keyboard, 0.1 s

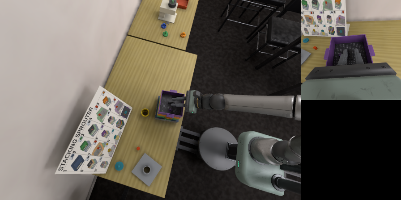R 158 725 209, -82 56 14, 17 0 99, 22. Base. Camera 906, 4 96 29, 100 -4 0

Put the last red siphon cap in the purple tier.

> a8 r13 s7
